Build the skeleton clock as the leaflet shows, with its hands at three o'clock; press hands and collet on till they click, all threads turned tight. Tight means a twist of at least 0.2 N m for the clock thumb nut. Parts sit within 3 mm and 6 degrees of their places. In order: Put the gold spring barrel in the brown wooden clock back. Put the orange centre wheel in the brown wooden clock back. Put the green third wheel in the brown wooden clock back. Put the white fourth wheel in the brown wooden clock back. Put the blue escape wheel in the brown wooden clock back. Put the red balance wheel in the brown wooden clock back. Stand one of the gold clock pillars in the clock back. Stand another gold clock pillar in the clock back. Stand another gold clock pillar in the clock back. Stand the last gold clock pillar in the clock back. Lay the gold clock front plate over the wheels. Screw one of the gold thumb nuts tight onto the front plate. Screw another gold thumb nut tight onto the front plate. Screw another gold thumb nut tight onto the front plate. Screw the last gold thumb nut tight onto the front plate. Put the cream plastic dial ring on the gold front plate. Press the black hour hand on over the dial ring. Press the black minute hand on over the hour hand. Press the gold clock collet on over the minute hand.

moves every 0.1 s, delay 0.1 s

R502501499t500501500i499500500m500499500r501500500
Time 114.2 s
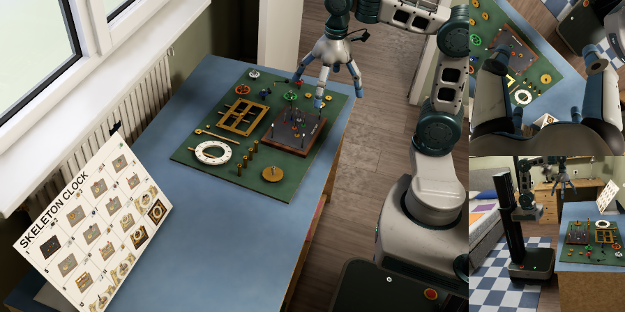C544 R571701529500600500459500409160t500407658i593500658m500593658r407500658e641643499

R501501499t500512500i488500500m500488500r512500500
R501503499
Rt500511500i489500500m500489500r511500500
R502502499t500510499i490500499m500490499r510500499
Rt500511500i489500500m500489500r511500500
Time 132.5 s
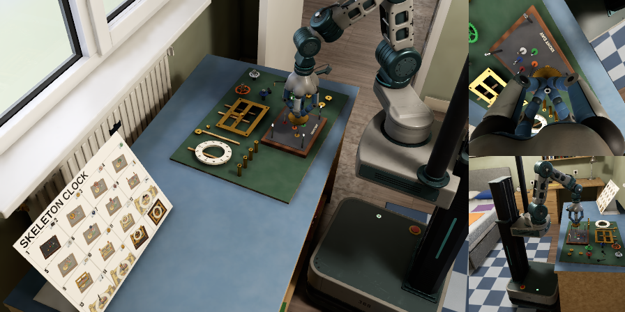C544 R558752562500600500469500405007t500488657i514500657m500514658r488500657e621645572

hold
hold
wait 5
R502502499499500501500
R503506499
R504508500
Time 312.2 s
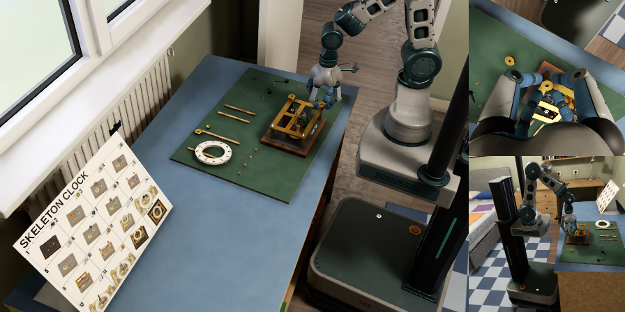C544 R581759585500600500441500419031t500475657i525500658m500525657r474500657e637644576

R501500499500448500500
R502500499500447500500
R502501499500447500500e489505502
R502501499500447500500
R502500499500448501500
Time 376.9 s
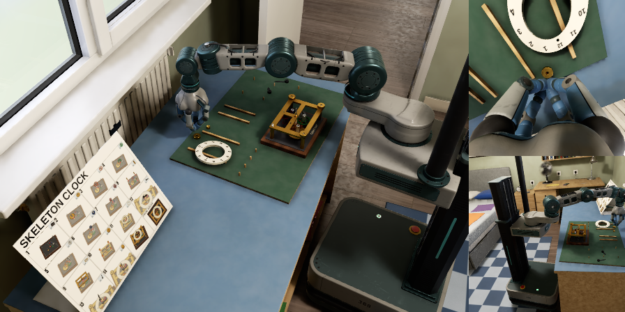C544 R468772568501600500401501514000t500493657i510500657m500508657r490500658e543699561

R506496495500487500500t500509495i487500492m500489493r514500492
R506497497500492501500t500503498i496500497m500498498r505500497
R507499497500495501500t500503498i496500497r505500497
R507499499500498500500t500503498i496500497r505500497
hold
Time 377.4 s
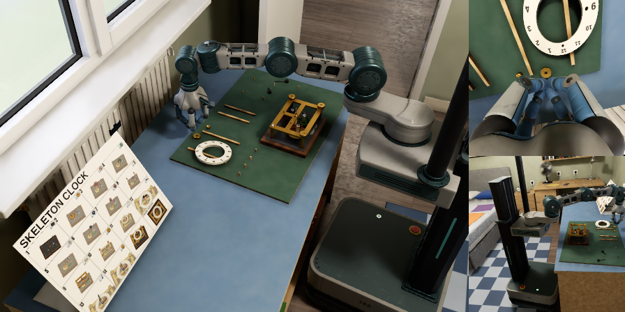C544 R468770566500600500400500493000t500491658i512500658m500510657r488500658e543698560

hold
hold
Rt500503498r505500497
R507501498m500497498
R507501498500498501500t500497499i501500499m500502499r499500498
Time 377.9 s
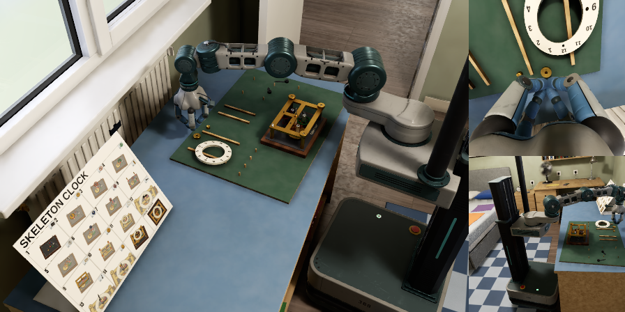C544 R468770566501600500400501493000t500491658i513500657m500510657r488500658e543698560

R507501499500495501500t500486500i511500500m500512500r489500499
R508502499500490500500t500480500i517500500m500518501r482500500
R508503498500485500500m500516501
R508503498500482500500t500491500i509500500r491500500
R507503498500481500500t500498500i503500500m500503500e494516499
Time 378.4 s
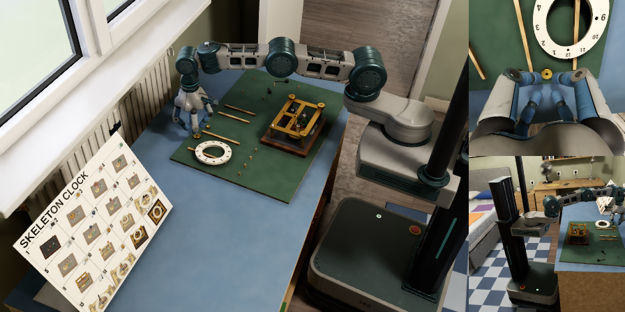C544 R469771566501600500403501476035t500472657i528500657m500526657r472500658e544698560

R507504498500480500500
R507504498500480500500t500501500i499500500r501500500
R507504499500481501500
R508503498500481501500t500501500
R508503498500480500500i499500500r501500500
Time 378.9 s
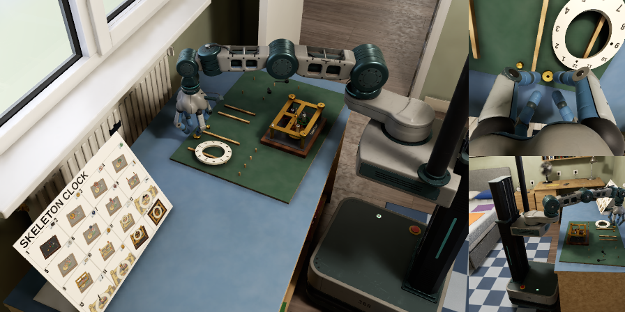C544 R469772566501600500418500443037t500472657i528500657m500528657r471500657e544700561

R507503498500480500500e493515499
R506504498500481500500t500501500i499500500m500499500r502500500e494515499
R507503500500481500500r501500500
R506502499500480501500
R507504498500480501500
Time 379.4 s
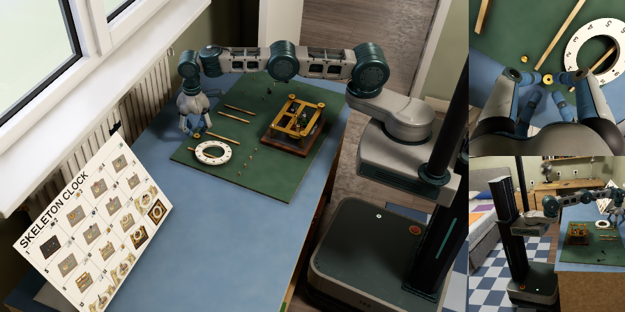C544 R470774565501600500444500417035t500473657i527500657m500527657r473500657e545702561

R507503499500481500500
R506503498500481500500
R505504498500480500500e492512498
R506504499500481500500e492515499
R506504499500483500500
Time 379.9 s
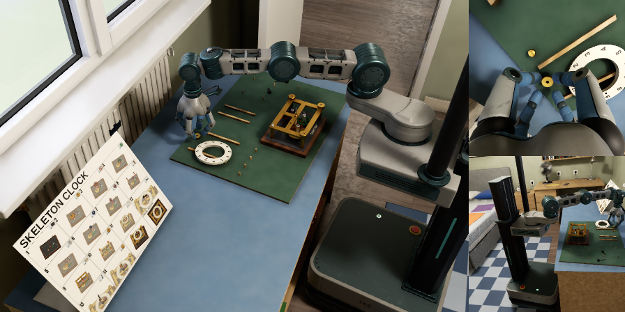C544 R470776565501600500477500403035t500473657i527500657m500527657r473500657e545703562

R506506498500485501500
R507512499500491501500
R506513499
R505509499
R505503499
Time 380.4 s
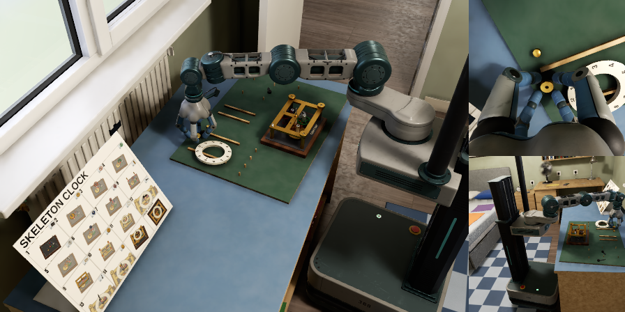C544 R471780564500600499494499400035t500473657i527500657m500527657r473500657e546706562

hold
hold
Rt500504500i496500500m500495500r504500500
hold
Rt500505500i496500500r504500500
Rt500505500i496500500m500495500r504500500
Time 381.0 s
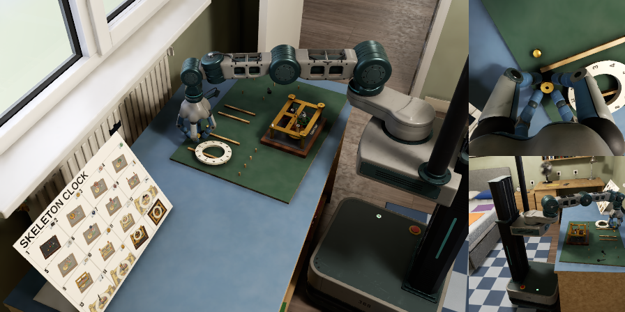C544 R471780565500600500494500400030t500475658i524500657m500524658r476500657e546706562

Rt500505500i496500500m500495500r504500500
Rt500506500i496500500m500495500r504500500
Rt500507499i496500500m500495500r504500500
Rt500507499i498500500m500497500r505500500
Rt500504498m500497498r501500499
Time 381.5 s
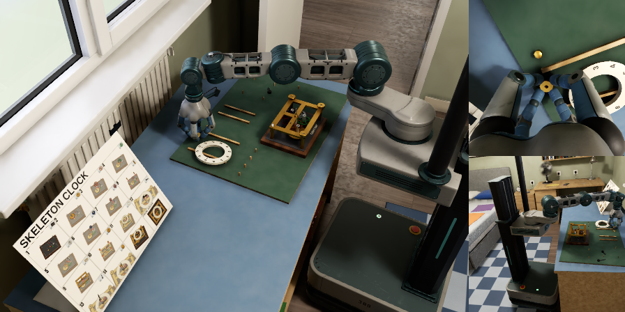C544 R471780565500600500494500400021t500479659i520500658m500519658r480500658e546706562

Rt500506497i494500497m500492496r506500497
R505501497i493500497
R505498497
R505491498
R505482499m500493497
R511477499500496500500
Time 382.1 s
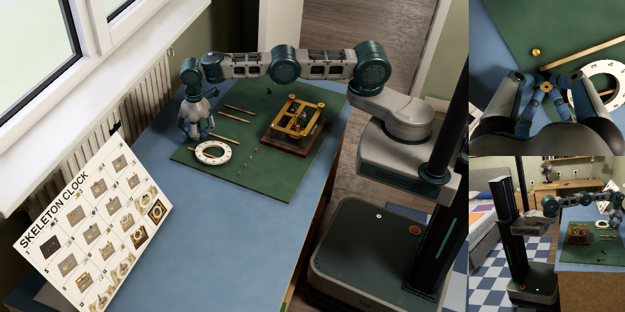C544 R471779564500600500494500400020t500480658i520500657m500518658r481500657e546705562

R522475498500488500500
R535476498500483500500
R543481498500481500500e528493514
R547486496500480500500e532497513
R548488496499480500500
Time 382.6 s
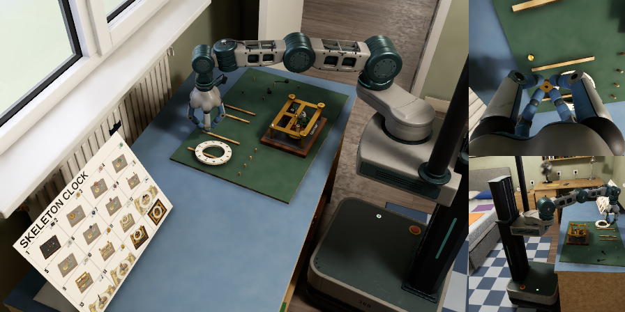C544 R483767563500600500516500401020t500480658i519500657m500518658r481500657e558697566

R548488496499480499500
R548489496500480499500
R548488496500479499500
R549487496500479499500
R548487497500480499500
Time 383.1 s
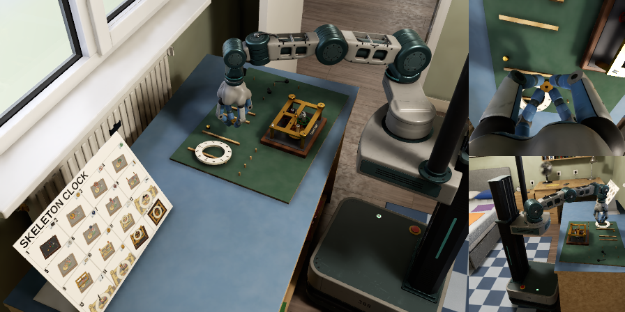C544 R507760561500600500550500414020t500480658i519500657m500518658r481500657e582691567

R548487496500480499500
R547488496500481499500
R545489496500482499500
R537491497499485499500
R526494498499489499500e509490506
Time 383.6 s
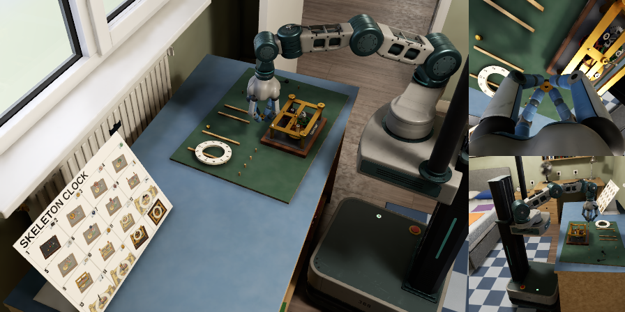C544 R530753559500600500577500437020t500480658i519500657m500518658r481500657e605681563

R515497499500494500500t500504498i494501497r506501497e499495507
R508499499e491500508
Re488506508
R503501500500500499500
hold
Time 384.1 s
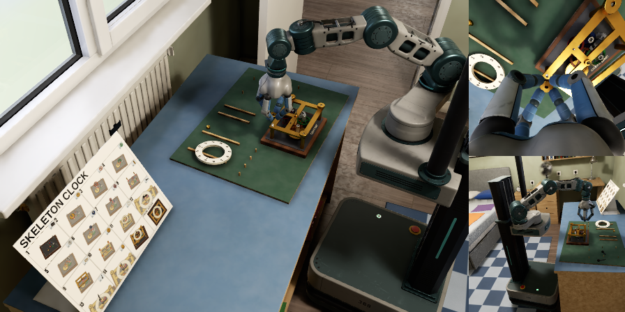C544 R537751559500600500584500445020t500480658i519500657m500518658r481500657e612675562

hold
R502503500500498500500t500507497i490501495m500488494r510501495
R502504500500495500500t500508496i488501494m500487493r512501494e486503510
R503506500500490500500i488501494m500486493r512501494e487500510
R503508500500486501500t500508497i488501495m500487494r512501495e487501509
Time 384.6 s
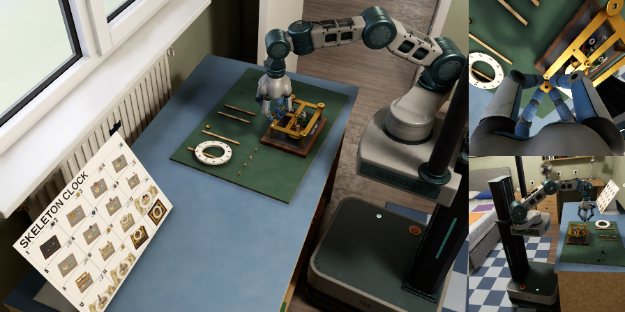C544 R537752559501600500586499448019t500480657i519500657m500518657r481500657e611675562

R503510500500484501500i488501495r512501495e485499510
R503510500500483500500i488501495r512501495e485500510
R502509500500485500500i488501494r512501494e485501509
R502508500500489500500i488501494r512501494e486502509
R502508499500494501500i488502494r512502494e485502508
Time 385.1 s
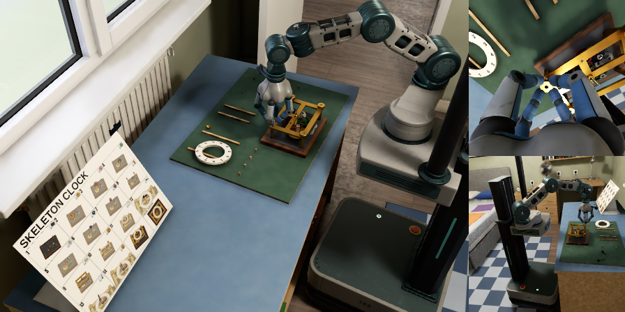C544 R537756559501600500596499474019t500480658i519500657m500518657r481500657e609671564

R502508500i488502494r512502494e487505507
R502508500i488502494r512502494e485506507
R501506500500504500500i488502494r512502494e484504508
R501504500500523500500i488502494r512502494e483500508
R501502501500544500500i488502494r512502494e486501508
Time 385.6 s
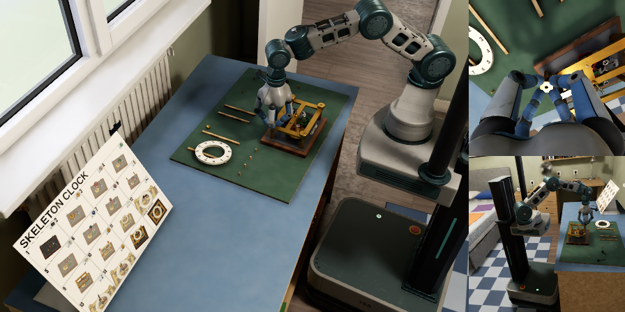C544 R537760559500600500597500477019t500480658i519500657m500518657r481500657e607669565

R501502501500555500500i488502494r512502494
R501502501500557500500i488502494r512502494
R501502501501557500500i488502494r512502494
R501502501501557500500i488502494r512502494e491512503
R501502501500557500500i488502494r512502494
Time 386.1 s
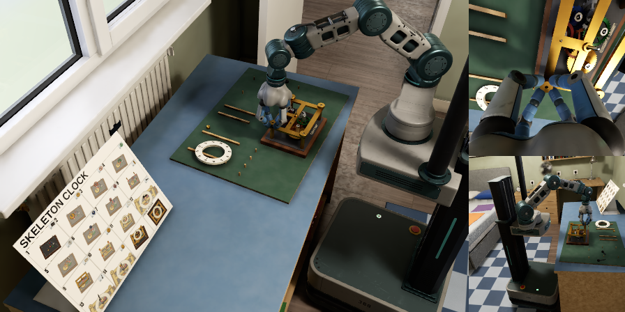C544 R537760559500600500542500409019t500480658i519500657m500518658r481500657e607667565

R501502501500557500500t500507497i488502494r512502494
R501502501500557500500i488502494r512502494e490513504
R502502501500558500500i488502494r512502494
R502502501500558500500i488502494r511502495
R502502501500557500500i488502494r512502494
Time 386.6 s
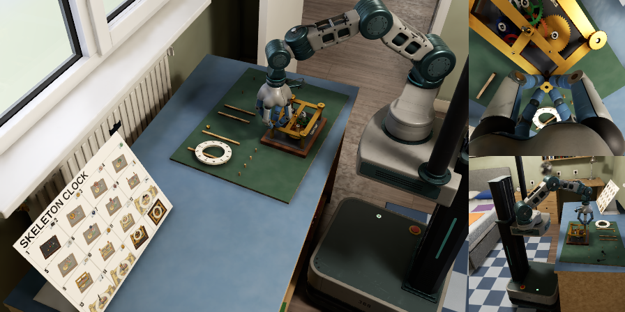C544 R537760559500600500444500417019t500480658i519500657m500518658r481500657e608669565

R502502501500557500500i488502494r512502494
R502502501500557500500i488502494m500486493r512502494
R502502501500557500500i488502494r512502494
R502501501500557500500i488502494r512502494
R502501500500557500500i488502494r512502494
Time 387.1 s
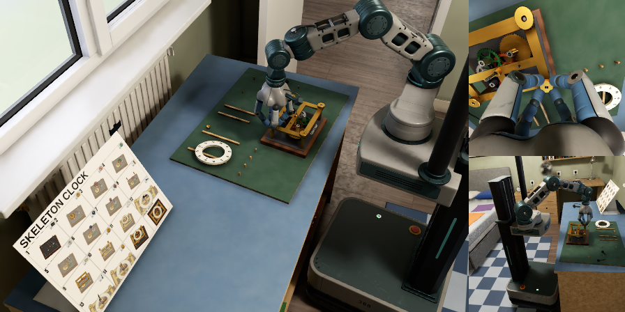C544 R536760559500600500400500506019t500480658i519500657m500518657r481500657e607669565

R502502500500557500500i488502494r512502494
R502501500500556500500i488502494r511502494
R502501500500556500500i488502494r511502494
R502501500500556501500i488502494r512502494
R502501500500556501500i488502494r512502494
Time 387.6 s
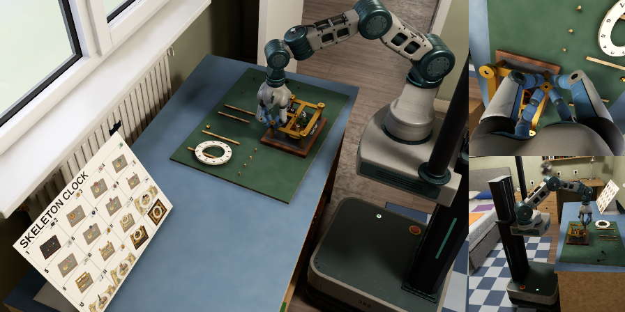C544 R536760559501600500454500589019t500480658i519500657m500518657r481500657e607669565

R502501499500556500500i488502494r512502494
R502501499500556500500i488502494r512502494
R502501499500556500500i488502494r512502494
R501501499500557500500i488502494r512502494
R501501500500556500500t500507497i488502494r512502494
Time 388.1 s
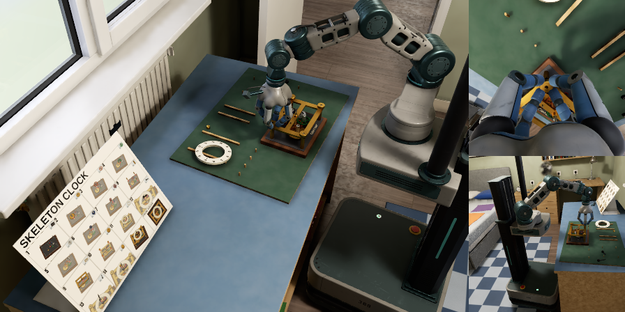C544 R537760559500600500552500585019t500480658i519500657m500518657r481500657e607669565

R501501500501552500500i488502494r512502495
R501501500501534501500i488502495r512502495
Ri488502494r512502494
Ri489502494r512502494
R501501500500500500500i488502494r512502494
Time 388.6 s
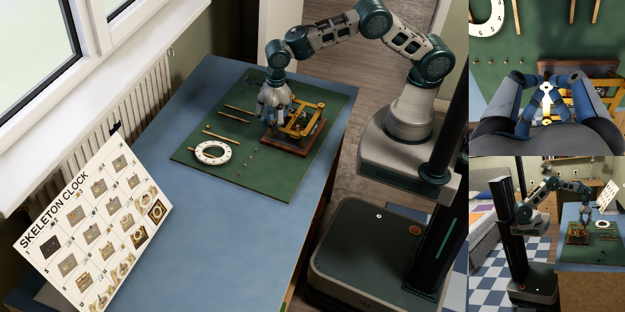C544 R537760559500600500595500530019t500480658i519500657m500518657r481500657e608669565

Ri488503495r512503495
Ri488503495r512503495
R501501500500498500500t500505498i491502496m500489495r509502496e490513506
R501499500500491500500t500502499i497501498m500496498r503501498
R501497500500482500500t500499500i501500500m500501500r499500500
R501497500500467500500t500497500i503500500m500503500r497500500
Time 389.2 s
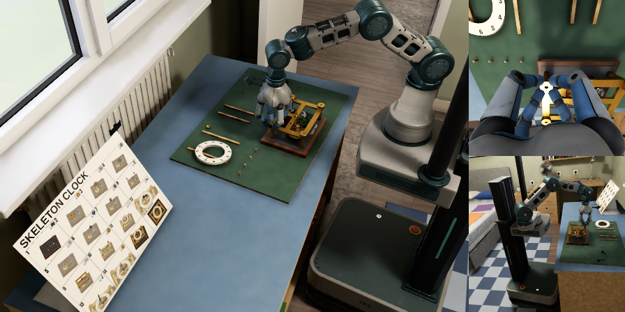C544 R537760559500600500594500535019t500480658i519500657m500518658r481500657e608670565

R501497500500454500500t500495500i505500500m500505500r496500500
R502500500500448500500e488504506
R502501499500447500500i502500500
R502501499500447500500i501500500m500503500e489506505
R501500499500447500500i501500500
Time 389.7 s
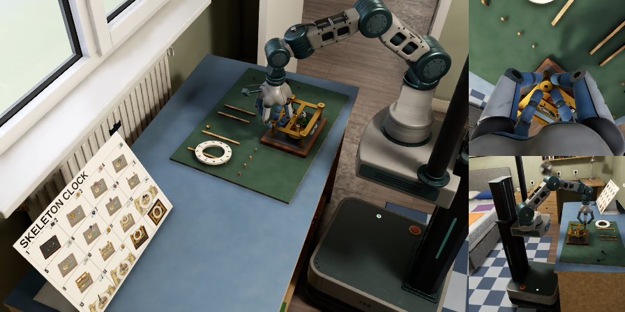C544 R537759559500600500541500591030t500474658i524500657m500523658r476500657e607668565

R502501500500447500500r499500500
R502501500500447500500e488506505
R502501499500447500500
R502500499500448500500
R502501499500448500500
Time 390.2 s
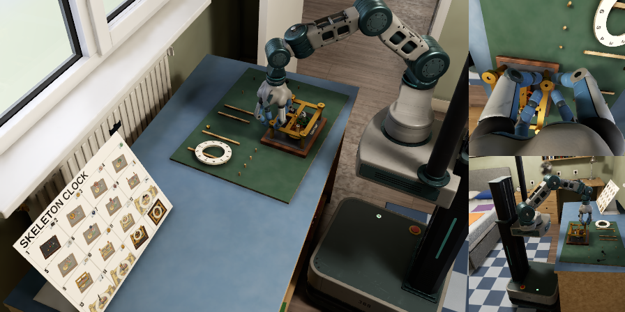C544 R537759559500600500448500585032t500474658i525500657m500525658r475500657e607667566

R501501500500447500500e488507505
R501500499500447500500
R502500499500447500500
R502501499500447500500
R502501500500447500500i501500500e488508505
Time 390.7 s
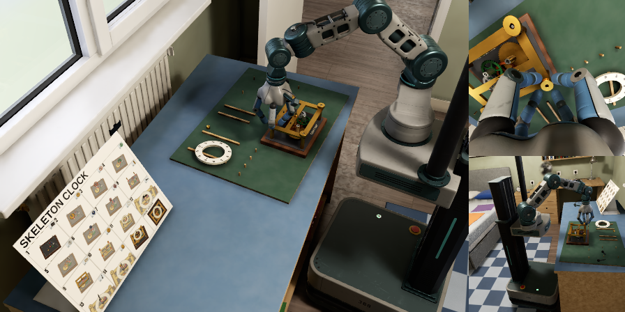C544 R537759559500600500400500505032t500474658i525500657m500525658r475500657e607665566

R501500500500447500500
R502500500500448500500
R502501499500448500500
R502501499501447500500
R501501499501447500500e488506503
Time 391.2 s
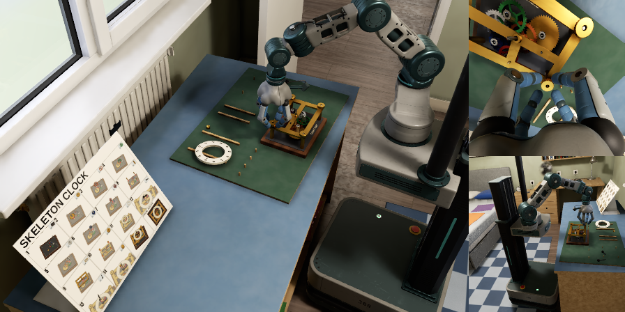C544 R537759559500600499439499421032t500474658i526500657m500525658r475500657e606664567

R501501499500447500500
R502500499500447500500
R502500500500447501500e489506504
R501501500500448501500
R502500500500448500500
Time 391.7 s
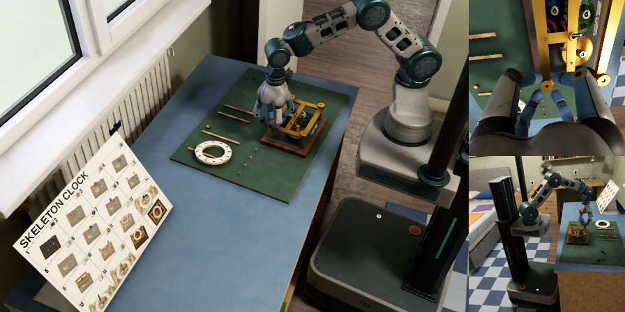C544 R537759559500600500531500405032t500474658i526500657m500525658r475500657e605663567

R501501499500447500500
R502501499500450500500e488505504
R502500499500469500500
R502500500500489500500
hold
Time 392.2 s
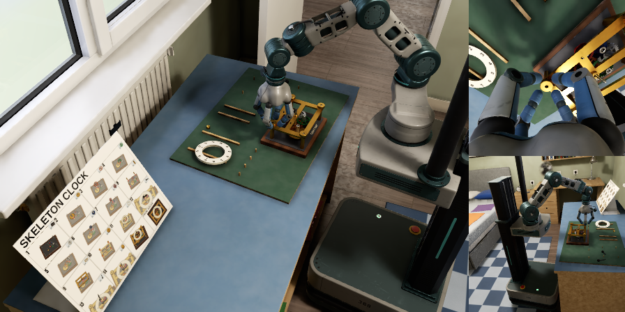C544 R537759559501600500592499460032t500474658i526500657m500525658r475500657e605662567

hold
hold
hold
R501503499500492500500t500506499i496500500m500494499r505500500
R501505499500485500500
Rt500506500m500495500
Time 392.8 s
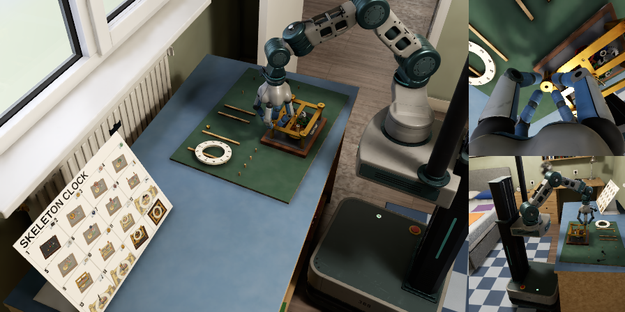C544 R537759559501600499594499465031t500475658i525500657m500525658r475500657e604662567

R502502499501501501500t500504500i496500500m500496500r505500500
R502501499501523501500t500504500i496500500m500501500r499500500
R502501500500544500500t500499500r499500500e491510504
R502501500500554500500t500501499i501500500m500499499r502500499
R502501500500555500500t500504498i496500498m500492497r507500497
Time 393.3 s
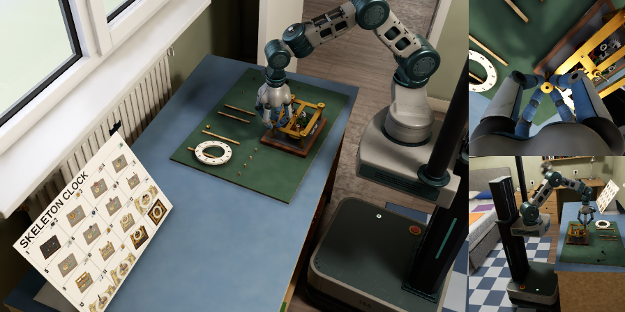C544 R537760559500600500583500445022t500481658i520500657m500522658r478500658e604663567

R501501499500555500500t500508497i493500496m500488495r513500495e490511503
R501500499500556500500t500510496i489500495m500486494r515500494
R502500500500556500500i489500495
R501500500500556500500
R501500500500556500500e491511504
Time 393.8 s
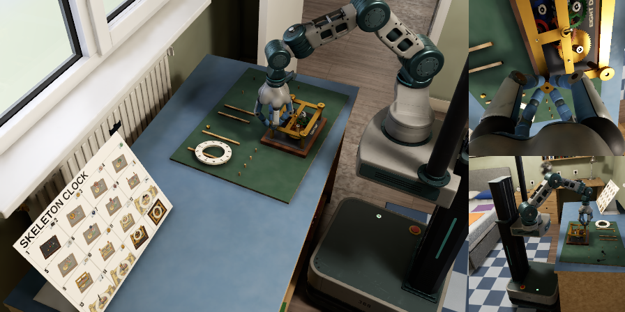C544 R537761559500600500497500400019t500482657i519500657m500520657r480500658e605664567

R501500500500555500500
R501500500500555501500
R501500500500556500500
R501500500500556500500e490510504
R501500500500556500500
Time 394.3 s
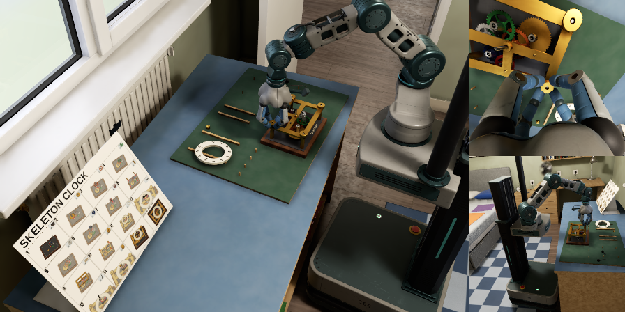C544 R537761559500600500413500450019t500482657i519500657m500520657r481500658e606665566

R501500500500556501500
R501500500500556500500e490510504
R501500501500556500500
R501500501500555500500
R501500501500555501500e491511504
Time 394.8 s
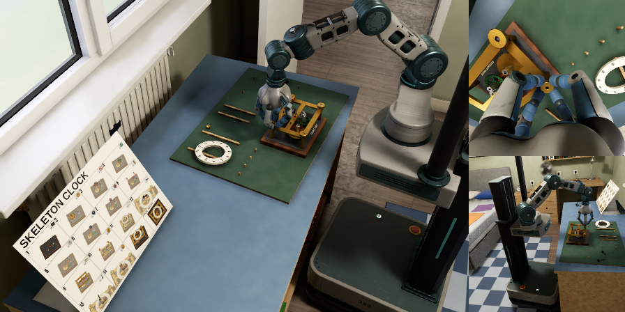C544 R537761559500600500412500548019t500481658i519500657m500520657r481500658e606666566

R501500501500556501500
R501500501500556501500
R501500501500556500500
R502500501500556500500e491512504
R502500501500556500500
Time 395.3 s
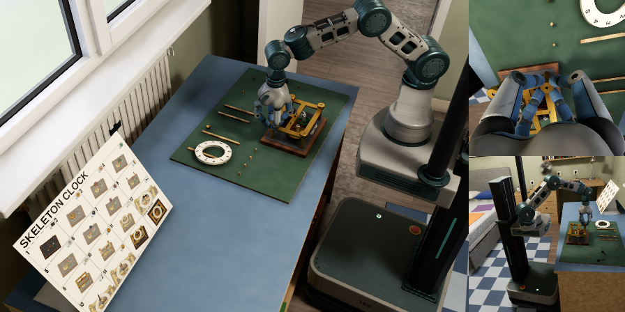C544 R537761559500600500494500600019t500481658i519500657m500520657r480500658e607667566

R502500501500556500500
R502500501500556500500
R502500501501556500500e491510504
R502500500501552500500
R502500500500533500500
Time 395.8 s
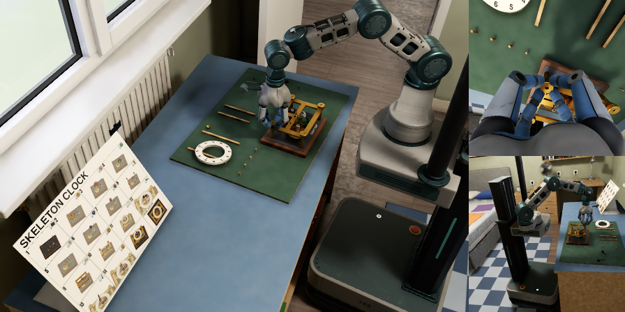C544 R536761559501600500582500557019t500481658i519500657m500520657r480500658e607669565

R502500500500512500500
hold
hold
R502497500500492500500t500504498i495500498m500494498r507500497
R502495500500482500500t500499500i499500500m500501500r499500500
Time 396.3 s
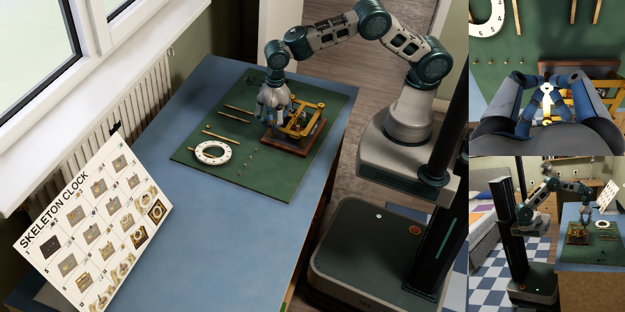C544 R536761559501600500595499531019t500481658i519500657m500520657r480500658e607670565

R502495500500467501500t500498500i502500500m500502500r498500500e491505505
R502497500500454501500t500496500i504500500m500504500r496500500e491505505
R503500500500448500500t500494500i507500500m500505500r495500499
R502501500500447500500t500495500i504500501m500503500
R502501499500447500500m500502500r498500500e488506505
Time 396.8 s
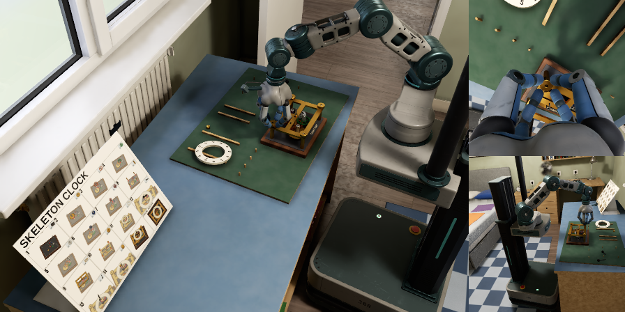C544 R537759560500600500558500582027t500477658i522500657m500523658r476500658e608668565

R502501499500447500500i501500501
R501501499500447500500i501500500
R501500499500447500500
R502501499500447500500e489505505
R502500500500448500500
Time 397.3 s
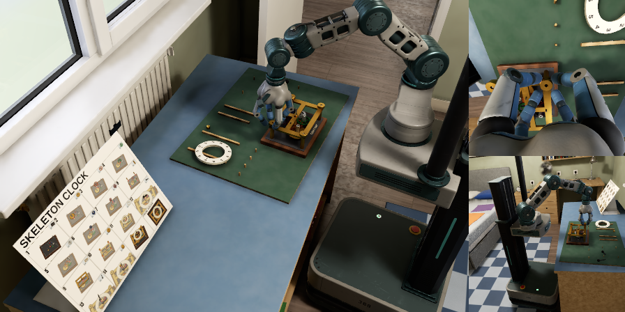C544 R537759559500600500465500594032t500474658i525500658m500525658r474500658e607666566

R502500500500448500500
R501501499500447500500e488506505
R501501499500447500500
R502501499500447500500
R502500500500447500500e487505505
